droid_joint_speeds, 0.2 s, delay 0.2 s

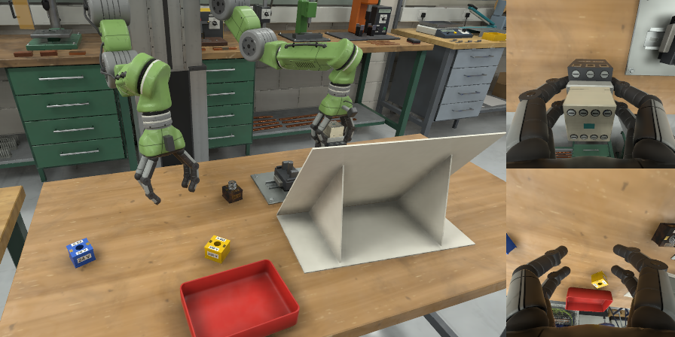R joints -2 3 15 89 143 116 44, 536 -171 89, 22 4 -98, -17 99 1, 67, tips 18 -41 146, 18 42 146, -18 41 146, -18 -42 146. L joints 22 -13 51 61 43 -124 103, 454 346 82, 0 0 -100, -14 -99 0, 49, tips 18 31 146, 18 -34 146, -18 -34 146, -18 31 146. Torso joints 808. Base. Camera 1198 -315 536, -76 41 -50, 45 89 4

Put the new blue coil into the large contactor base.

[0.53, 0.28, -0.04, -0.34, 0.17, -0.08, -0.53, 0.47, 0.000, 0.000, 0.000, 0.000, 0.000, 0.000, 0.000, 0.000, 0.000, 0.000, 0.000, 0.000, 0.00, 0.00, 0.00, 0.00, 0.00, 0.00, 0.00, 0.73, 0.000, 0.000, 0.000, 0.000, 0.000, 0.000, 0.000, 0.000, 0.000, 0.000, 0.000, 0.000, 0.000, 0.000, 0.000, 0.00]
